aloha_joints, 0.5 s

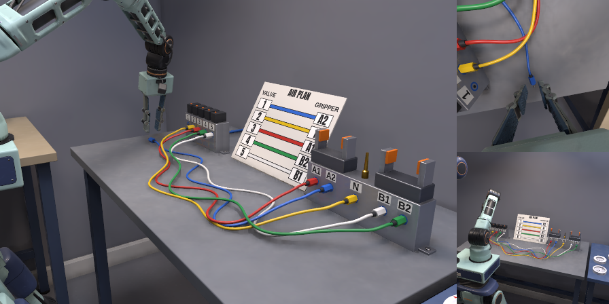R joints -7 54 31 78 -14 48 -60, 555 331 63, -3 26 -97, -100 -9 1, 30. Torso joints 393. Base. Camera 19 -992 422, 51 80 -31, 84 -54 0
[-0.125, 0.942, 0.538, 1.369, -0.242, 0.831, -1.055, 0.21, 0.393, 0.000, 0.000, 0.000]

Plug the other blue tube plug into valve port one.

[-0.126, 0.958, 0.536, 1.367, -0.247, 0.821, -1.064, 0.21, 0.393, 0.000, 0.000, 0.000]
